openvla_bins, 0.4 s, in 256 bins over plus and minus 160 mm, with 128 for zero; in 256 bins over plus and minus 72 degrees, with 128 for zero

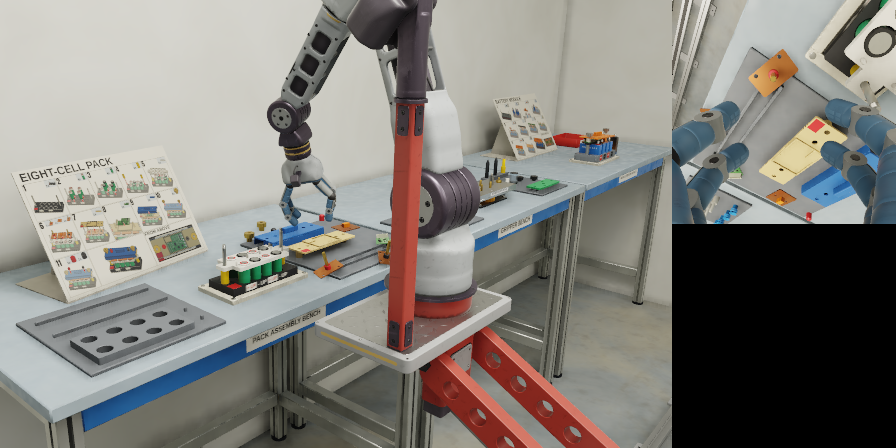R -56 -23 1529, 18 87 45, -98 12 16, 63, tips 19 -40 147, 18 39 147, -18 38 147, -18 -37 147. Base. Camera 1430, 1 -96 -29

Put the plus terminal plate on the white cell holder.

145 158 146 129 120 120 68 128 138 128 128 117 128 128 117 128 128 139 128 128 128 128
